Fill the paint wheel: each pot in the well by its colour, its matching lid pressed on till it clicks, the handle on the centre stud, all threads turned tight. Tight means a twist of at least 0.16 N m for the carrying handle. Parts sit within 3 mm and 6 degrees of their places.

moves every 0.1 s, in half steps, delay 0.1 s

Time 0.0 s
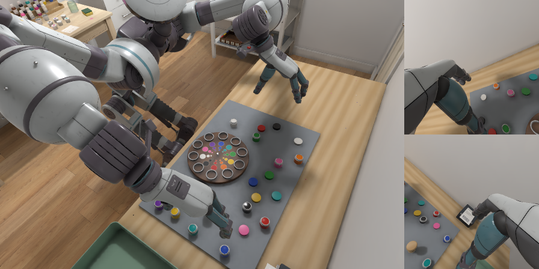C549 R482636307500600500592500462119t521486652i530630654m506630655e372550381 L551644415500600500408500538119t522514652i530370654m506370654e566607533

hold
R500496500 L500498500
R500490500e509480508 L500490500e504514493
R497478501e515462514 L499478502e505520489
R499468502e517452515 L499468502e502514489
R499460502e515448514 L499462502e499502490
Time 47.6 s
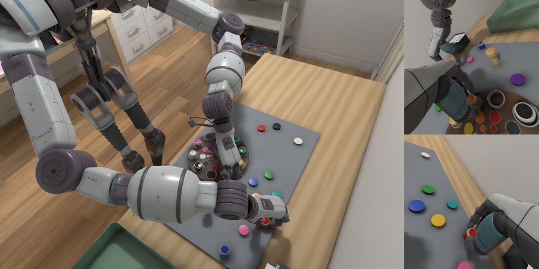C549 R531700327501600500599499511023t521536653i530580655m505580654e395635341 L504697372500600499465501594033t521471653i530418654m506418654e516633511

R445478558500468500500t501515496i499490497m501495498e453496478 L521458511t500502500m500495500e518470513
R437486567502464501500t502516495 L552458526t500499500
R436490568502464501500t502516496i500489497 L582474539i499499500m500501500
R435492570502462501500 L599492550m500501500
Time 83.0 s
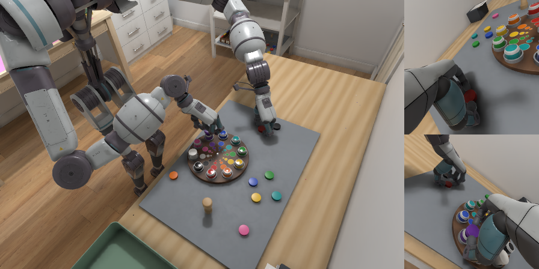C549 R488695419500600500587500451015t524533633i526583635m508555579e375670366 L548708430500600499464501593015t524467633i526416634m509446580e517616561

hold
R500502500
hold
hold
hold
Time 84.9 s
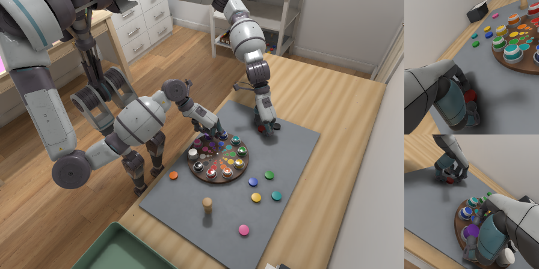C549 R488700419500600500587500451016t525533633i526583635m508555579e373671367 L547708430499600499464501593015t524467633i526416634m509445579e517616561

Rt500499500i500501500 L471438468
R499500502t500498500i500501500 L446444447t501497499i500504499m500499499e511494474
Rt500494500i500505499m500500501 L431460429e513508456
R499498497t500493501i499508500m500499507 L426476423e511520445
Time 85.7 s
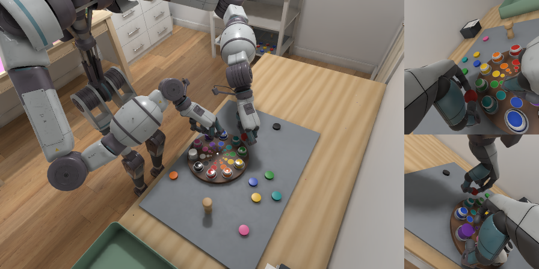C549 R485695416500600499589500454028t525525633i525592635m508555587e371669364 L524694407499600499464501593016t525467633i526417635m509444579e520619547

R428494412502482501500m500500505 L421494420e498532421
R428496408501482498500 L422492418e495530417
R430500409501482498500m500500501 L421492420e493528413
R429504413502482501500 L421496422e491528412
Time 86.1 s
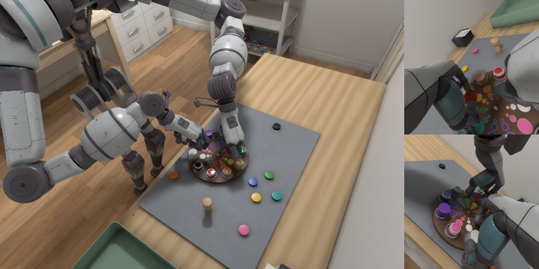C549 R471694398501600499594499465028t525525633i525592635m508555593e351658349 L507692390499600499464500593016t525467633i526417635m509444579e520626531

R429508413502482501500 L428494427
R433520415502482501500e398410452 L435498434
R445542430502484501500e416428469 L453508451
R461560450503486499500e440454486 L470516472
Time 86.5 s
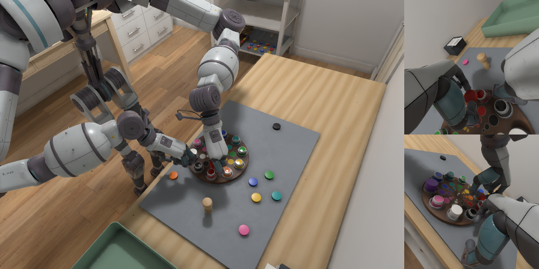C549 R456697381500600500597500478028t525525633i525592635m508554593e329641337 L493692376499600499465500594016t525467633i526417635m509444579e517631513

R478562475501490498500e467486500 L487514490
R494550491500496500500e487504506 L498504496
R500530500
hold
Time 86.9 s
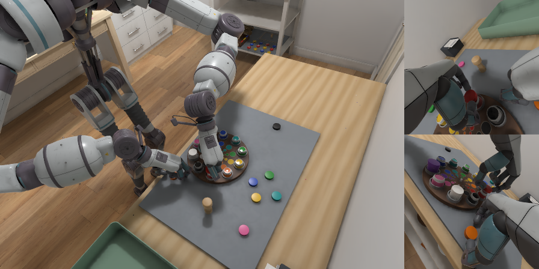C549 R452708376500600501599500483028t525525633i525592635m508554593e321636336 L490694373499600499464500593016t525467633i526417635m509444579e515634509

hold
hold
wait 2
L502500501
L502498501
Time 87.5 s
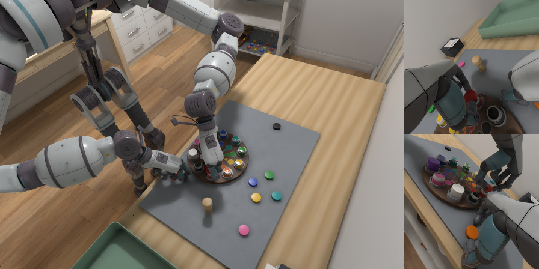C549 R452708376500600501599500483028t525525633i525592635m508554593e321636337 L490694373499600499465501594016t525467633i526417635m509444579e515633509

hold
hold
hold
R500506500t499502500i500499500 L500508500
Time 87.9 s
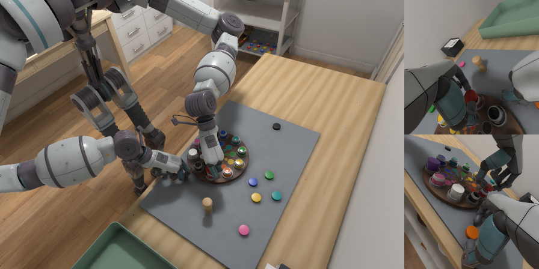C549 R452708376500600501599500483028t525525633i525592635m508554593e321636337 L490694373499600499465501594016t525467633i526417635m509444579e515633509

R498508499t500505500i501496500 L500516500
R498508499 L499520502
R500506500t500504500i500496500 L500516500
Ri500496501 L500516500
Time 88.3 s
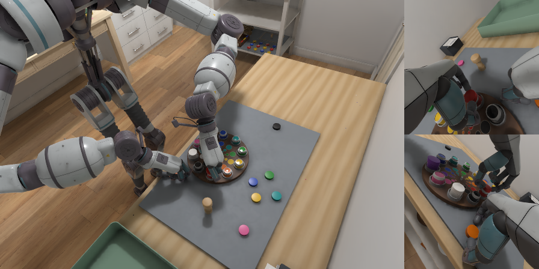C549 R452709376500600501599500483022t524529633i525589634m508554593e321637337 L490696373499600499465501594016t525467633i526417635m509444579e515635509

Rt500502500i500496501 L500514500
Ri501496501 L500508500
Rt500502500i501495500
Rt500502500 L500502500501500498500
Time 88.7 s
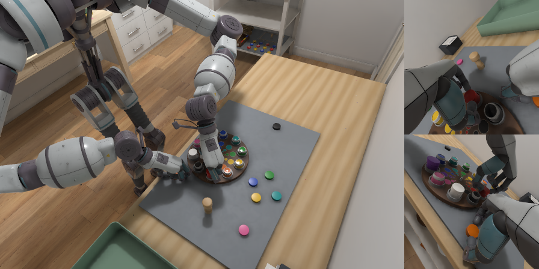C549 R453709376501600501599499483019t524531633i525587635m508554593e321637337 L490698373499600499465501594016t525467633i526417634m509444579e514636509

Rt499502500i500495500
Rt500503500
Rt500498500i500500501 Lt500498500i500503500
Rt500500499i500498499m500500498 L501500498t500499500i500501500
Rt500502499i500497499m500499496 L501498498t500501500i500499500
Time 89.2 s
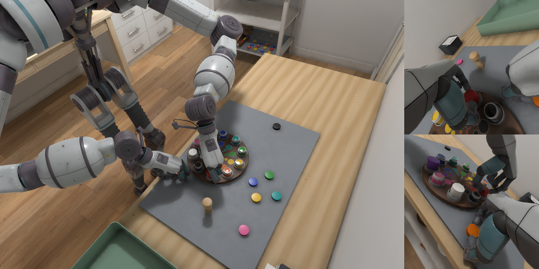C549 R453709376501600501599499483016t524533633i525585635m508554593e321637337 L490699373500600499465501594016t525467633i526417635m509444579e514636509

hold
Ri500496500m500500496 L500498500t500501500i500499500
Rm500500496 Lt500501500i500499500
R497500501t500502500m500500496 Lt500504501i499497500
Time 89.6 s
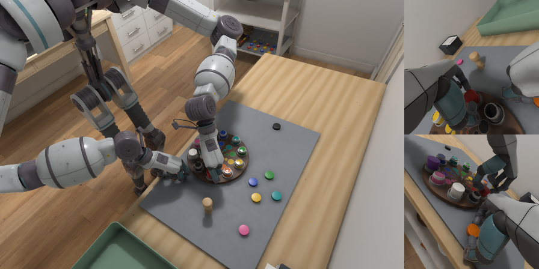C549 R453710376501600501599500483015t524533633i526584634m508554588e321637337 L490698373500600500465500594018t525468633i526415635m509444579e514636509

R500480500t500503499m500500496 Lt500508500i499493500m500501504
R507458500500504500500i500496499m500500496 L501496498t500506500m500502508
R535442496500512500500i501496499m500500496 L510476495500504500500m500502509
R563442497500520500500m500500497 L527460491500508500500i500499500m500500509
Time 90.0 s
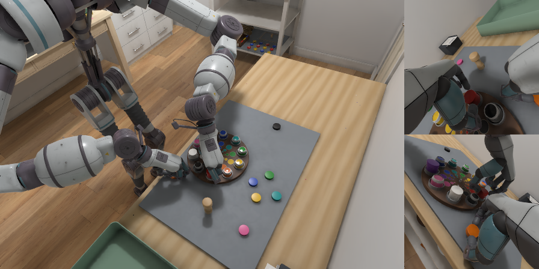C549 R453705376500600501598500482015t524533633i526583635m508554583e321636336 L490698373500600500465501594027t525475633i525409635m509445583e514636509

R586454498499522502500t501504499m500501497 L561468477499516502500e524454492
R598472498499522502500e604550515 L591492465499522502500m500499504e523452482
R604482496499524502500e609548521 L608508456500526500500m500500502
R605486495500524500500e611544527 L608516456500528500500
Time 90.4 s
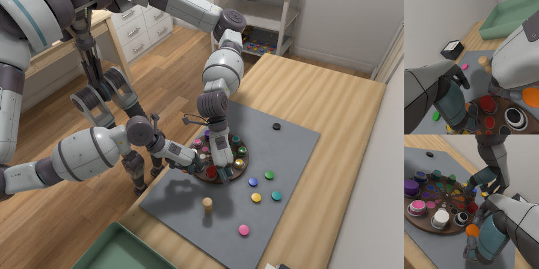C549 R469696375500600501595500468015t524533633i526583635m509555579e337644338 L501692369500600499475501597028t525475633i525408635m509445592e518628507

R603488494498524499500e609540530 L608518456499528502500
R599492496498522499500 L605522457499526502500
R594492497498520499500 L608522456498526499500
R582496497498518499500 L605524457498526499500
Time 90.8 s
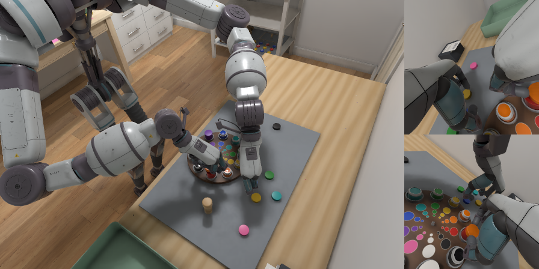C549 R492693374500600501587501451015t524533633i526583635m509555579e365653345 L526696358499600500496500600028t525475633i525408635m509446593e519621494

R559506497498514499500 L598528460498526499500
R536514499498508499500 L583534465498524499500
R514512500498504499500 L553540476499516497500
L524540489501508498500
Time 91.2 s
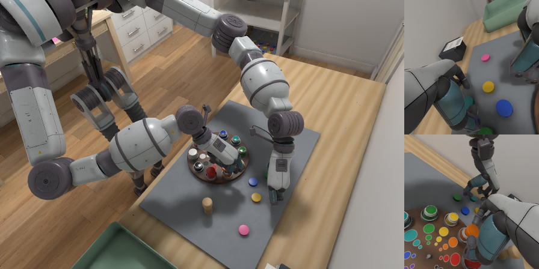C549 R504695373499600500583501443015t524533633i526583635m509555579e374656350 L545702350499600499514501599028t525475633i525408635m509446593e511624476

R500500500 L507526497
hold
L501502503499500497500
hold
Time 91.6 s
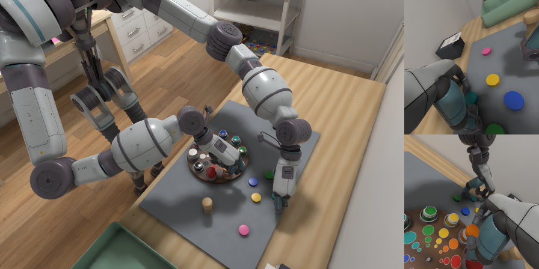C549 R504695373500600500582500443015t524533633i526583635m509555579e374656350 L547707349499600499516501599028t525475633i525408635m509446593e509625474

L500502500
R498502499 Lt499498500i500501500
R498508499 L500506500t499495500i500505500
R499516497 L500510500t500495500
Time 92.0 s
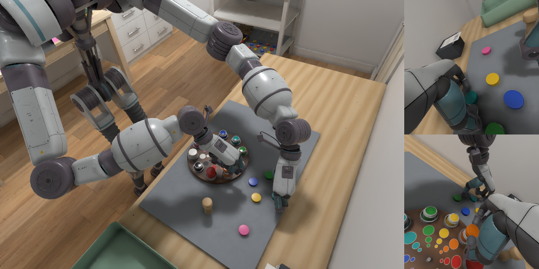C549 R504695373500600500582500443015t524533633i526583635m509555579e374656350 L547707349500600499516501599027t524475633i525408635m509446593e509625474

R501518498 L500510500t500496500i500505500
R501516498 L500504500i500505500
R500514500 Lt500498500
R499514502e497500498 Lt500498500i500505500
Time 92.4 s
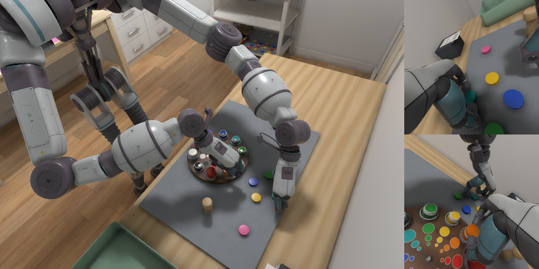C549 R504698373500600500582500443015t524533633i526583635m509555579e373657351 L547708349500600499516501599019t524469633i525415635m509446593e509626473

R500508500 L502504501t500497500
L502504501t500501500i500501500
R500504500 Lt500499499i500502499m500500498
Lt500498499i500503499m500501496
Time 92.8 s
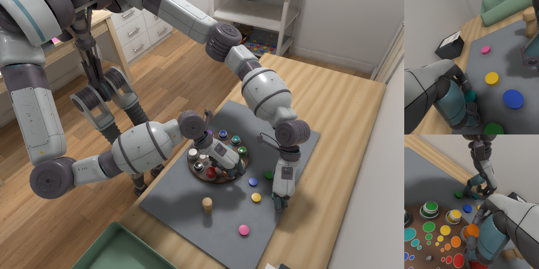C549 R504700373500600500582500443015t524533633i526583635m509555579e373657350 L547708349500600499516501599017t524469633i526417635m509446593e509626473

Rt500503499i500497499m500501500
R500500500t500501500i500499500 Lt500497499i500504499m500500496
R500498500t500499500i500501500m500499500 Lm500500496
Rm500499500 Lt500497499m500500496
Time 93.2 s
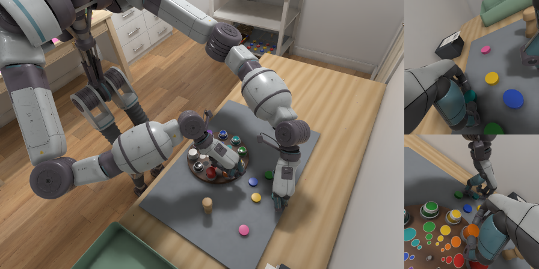C549 R504700373500600500582500443016t524533633i526584635m508556579e373657350 L547708349500600499516501599015t524467633i526417634m509446588e509626473

Rt500499500i500501500 L501498503m500500496
Rt500498500i500501500 L497480508m500500496
Rt500496501i500503500 L492458516e529478540
Rt500492500i499507500m500500504 L480448544m500499497
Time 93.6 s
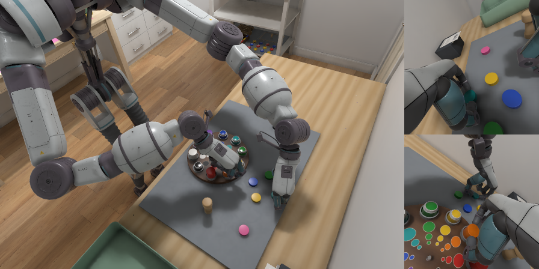C549 R504700372500600500582500443019t524531633i526586635m509555579e373657350 L547704351500600499516501599015t524467633i526417635m509446582e512624478

R500496500t500494500i499506500m500500507 L464456572
R501480494500496500500m500501509 L454470592
R504462482500492500500m500500508 L452478595m500499498e532490619
R511466448500484500500m500500506 L452484595e523488614
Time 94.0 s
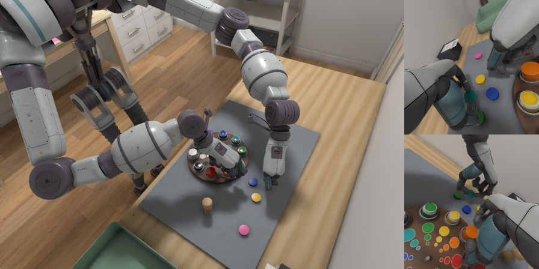C549 R504697372500600500583500445028t524525633i525591635m509555587e373656350 L540698365501600499516501599015t524467633i526417635m509445580e519622495

R516488418500474500500m500500504 L451486594e516488609
R519508398500468500500 L449488596e511490606
R520518397500466500500 L449486596e506488603
R521520398501466498500m500500501 L451488597e501488600
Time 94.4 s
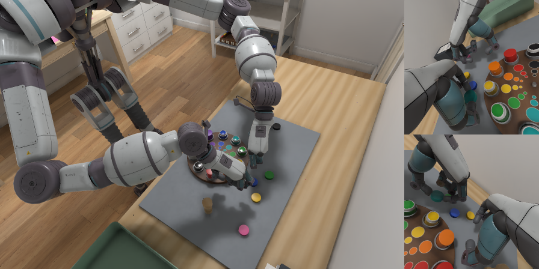C549 R507695355500600500592500461028t524525633i525592635m508555592e371648342 L530694385501600499516501599016t524467633i526417635m509444578e523619518

R523522396501468498500 L451488597e498488598
R520526397501468498500 L455492590e493488590
R519526398501468498500 L460496579e492488577
R519526406501470498500 L472504556
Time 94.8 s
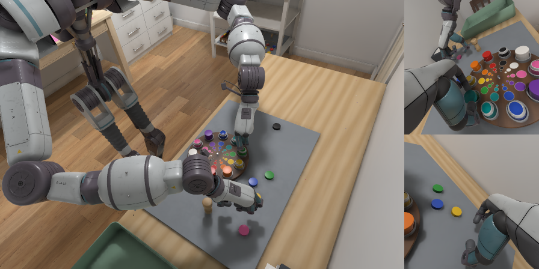C549 R512699332500600500599500487028t524525633i525592635m508555593e373638336 L519692406501600499516501599016t524467633i526417635m509444578e522616543

R516536422500474500500 L480514535
R511540453498482499500 L490512515
R507536478 L500504504
R501524494500498500500
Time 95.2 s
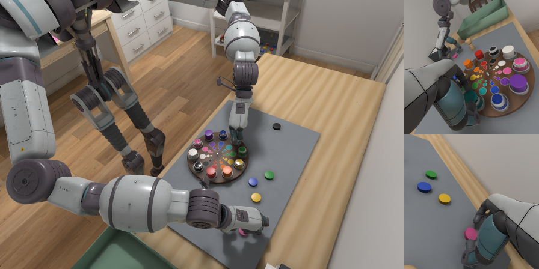C549 R515707320501600500600499500028t524525633i525592635m508555593e378638336 L517694411500600499516501599016t524467633i526417635m509444578e521616547

R498508499500500500500
hold
hold
hold
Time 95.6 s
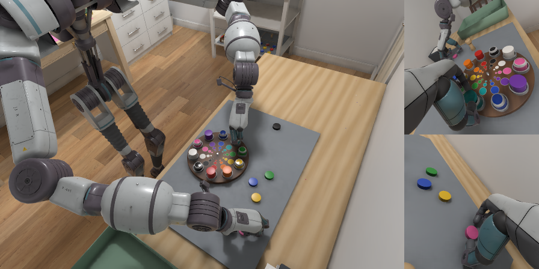C549 R514708320501600500600499500028t524525633i525592635m508555593e378638336 L517694411500600499516501599016t524467633i526417635m509444578e521616547

hold
R500506500t500503500i500497500 L500508500
R500510500t500505500i500495500 L500516500
R500510500 L500518500
R501504498t500504500i501495500 L502516501
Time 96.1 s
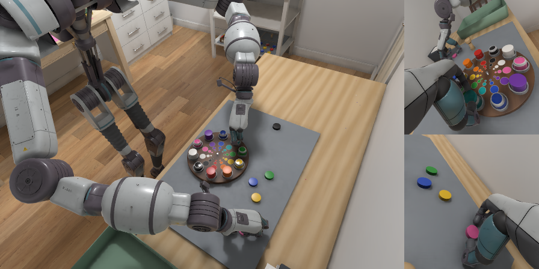C549 R514709320501600500600499500024t524527633i525589635m508555593e378638337 L517695411500600499516501599016t524467633i526417635m509444578e521617547

L502514501
Rt500502500i501496500 L500514500
Rt499502500i500496500 L501508498
Rt500502500i500496500 L500504500
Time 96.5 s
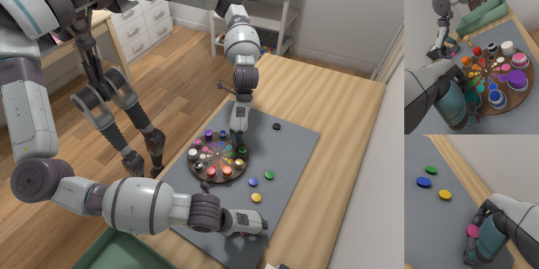C549 R515709320501600500600499500018t525531633i526584635m508555593e378638337 L517699411500600499516501599015t524467633i526417635m509444578e521618546

Rt500498500i500500501
Rt500500499i500499500m500500499
R500500500t500503499i500497499m500499496
R499478502t500503499 L501500498t500499500i500501500
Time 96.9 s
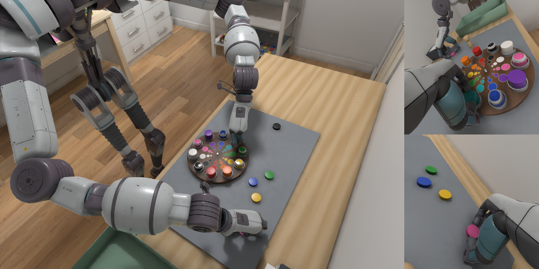C549 R515709320501600500600499500018t524531633i526583635m508555592e378638337 L517699411500600499516501599015t524467633i526417634m509444578e521618546

R496452507t500503499i500496499m500500496 L500498500t500501500i500499500
R490428524t500503499m500500496 L500498500
R480426547m500500496 Lt500501500i500499500
R470442571t500503500i501496499m500500496 Lt500502500i500499500
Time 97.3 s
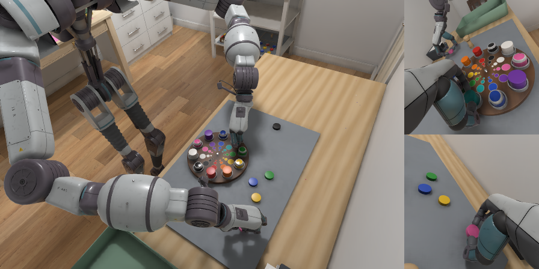C549 R513701322501600500600499500015t524533632i526583635m509554587e375636335 L517698411500600499516501599017t524468633i526416635m509444578e521618547

R462464587m500500496e455494489 Lt500504501i499497500
R458486597m500500496 Lt500508501i499493500m500501504
R457494598 L503496499t500506500m500500507
R456500600m500501497 L511478505500496500500m500500507
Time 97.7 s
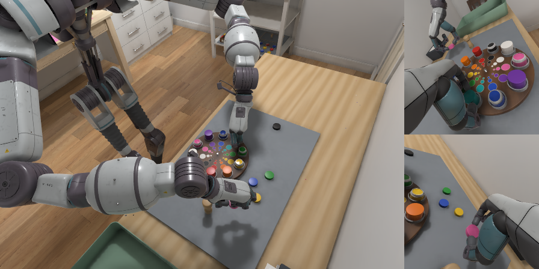C549 R505692342501600500600499500015t524533633i526582635m509554582e365636333 L517698411500600499516501599026t524474634i525411635m509445581e521618547

R456500600 L528460513500492500500m500500508
R457500598 L560472528500482500500m500500507
R456502600 L587500542501472503500m500501506e497484536
R456502600 L601522549501468503500e494492536
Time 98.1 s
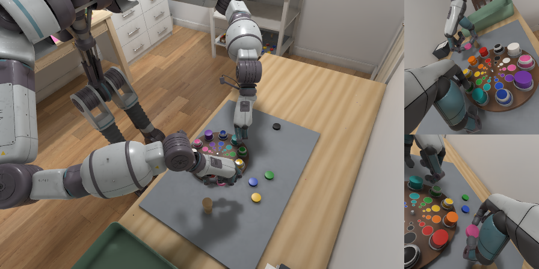C549 R497692360501600500600499500015t524533633i526582635m509555579e360639334 L523693413500600499510501600028t524476633i525408635m509445590e521615550

R459500599 L605528547500468500500e493496531
R458500597 L604534549500468500500e491502525
R457500598 L602534548501468498500e492504521
R457502598 L596534546499468497500e493506515
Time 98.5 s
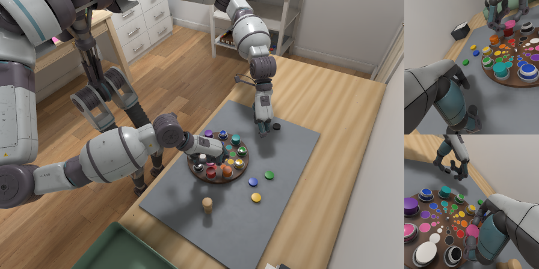C549 R487692383501600500600499500015t524533633i526582635m509555579e355645338 L547699424498600499484501599028t524476633i525408635m509446593e519614557

R457502598 L585534541499472497500
R462502592 L564534530501480498500
R466504580e503524521 L539530517501486498500
R476512558 L517520506
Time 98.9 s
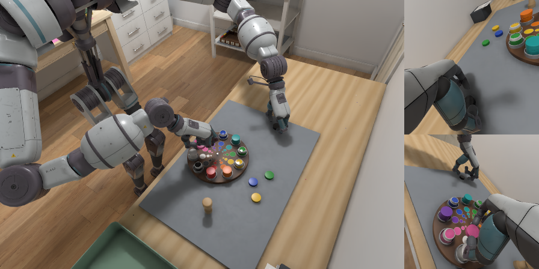C549 R479692403500600500600500500015t524533633i526582635m509555579e355652343 L563706432499600499467500594028t524476633i525408635m509446593e518616558

R483518534
R492516516
L498500499500500500500
L500500500
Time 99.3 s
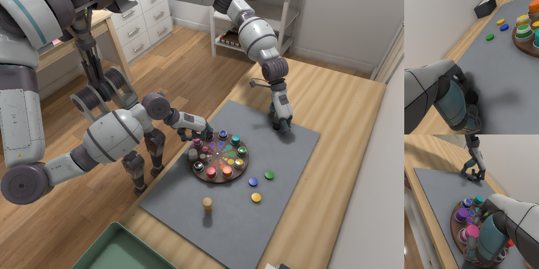C549 R476695409500600500600500500015t524533633i526582635m509555579e355654345 L564707432499600499465501594028t524476633i525408635m509446593e518617558

R500500500
hold
hold
hold
hold
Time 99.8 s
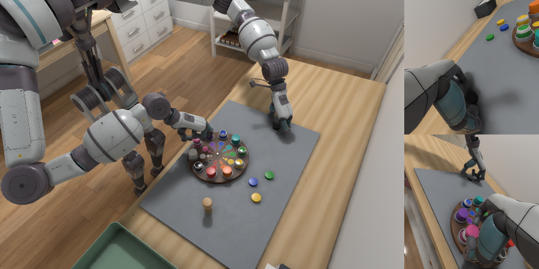C549 R476695409500600500600500501015t524533633i526582635m509555579e355654345 L564707432499600499465501594028t524476633i525408635m509446593e518617558

hold
R499506502 L501506498t500497500i500503500
R499514502 L501510498t500495500i500505500
R499518502 L501510498
R500516500 L500506500t500496500i500504500
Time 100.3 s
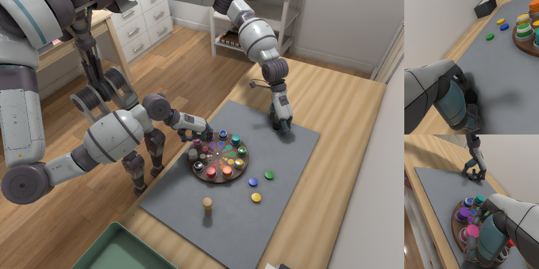C549 R476697410500600500600500501015t524533633i526582635m509555579e354655346 L565708432499600499465501594022t524472633i525412635m509446593e518617557

R500516500 Li500504500
R500516500 Lt500498500i500504501
Lt500498500i500504501
Lt500498500i500504501
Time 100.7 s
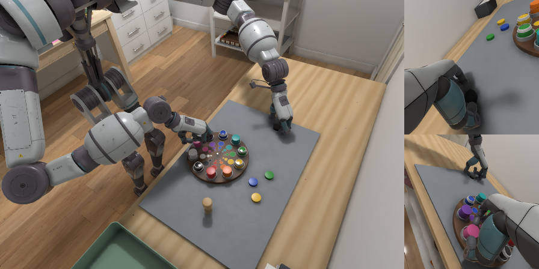C549 R476700410500600500600500501015t524533633i526582635m509555579e354655346 L565708431499600498465501594019t524469633i525414635m509446593e518617557

Lt500497500i501505500
Li501505500
Ri500497500m500501499 Lt500501500i500501500
R501500498t500501500i500499500m500500499 Lt500499499i500502499m500500498
R501498498t500499500i500500499m500499500 Lt500498499i500504499m500501496
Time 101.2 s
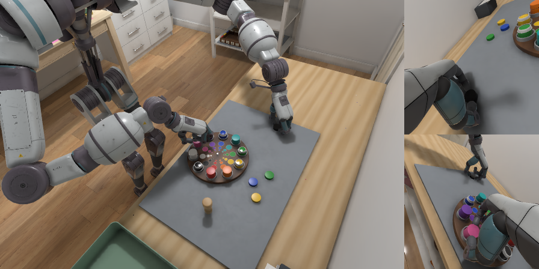C549 R476700410500600500600500501016t524533633i526583635m509555579e354655346 L565708431499600498465501594016t524467633i526416635m509446593e518617557

Ri500501500m500499501
Rt500499500i500501500 Lt501497499m500500496
R502498501t500498500i500501500 Lm500500496
Rt500496501i500503500 L498502503m500500496
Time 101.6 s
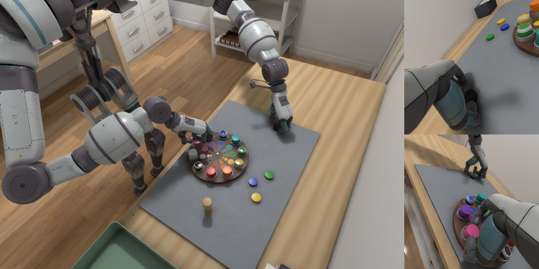C549 R476699410500600500600500501017t524532633i526584635m509555579e354655346 L564708431499600499465501594015t524467633i526416635m509447588e518617557

Rt500493501i499507500m500500504 L494480501500502500500i501504499m500500496
R501498498t500494500m500500507 L489456495500504500500m500500496
R510482487t500497499m500499509 L466438479500510500500i501504499m500500496
R521470473m500500508 L438442464500516500500
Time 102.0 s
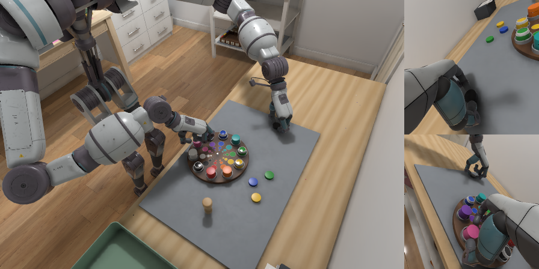C549 R476699410500600500600500501027t524525634i525591635m509554585e354655346 L563702431499600498467501594015t525467633i526417635m509446582e518615559

R543474449m500500506 L419458449500518500500t500497499i500504499m500499498e510488485
R562488428 L412474445502518501500
R574496416 L408488443502518501500
R576496413m500500501e538472481 L408490443500520500500m500498499
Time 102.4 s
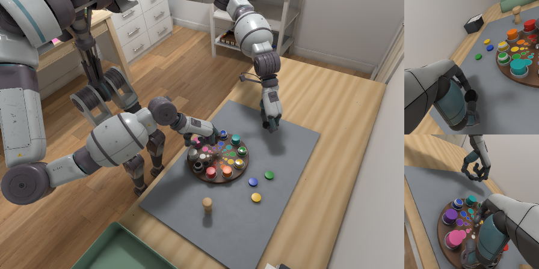C549 R484694400500600500600500501028t524525633i525591635m509554592e359651343 L548695423500600499477501597015t525467633i526417635m509446580e520613556

R575496415e539472482 L406490443500520500500
R575498415e541476488 L406488443500518500500
R574500416e543480492 L406492443499518502500
R573500414 L407492444499518502500
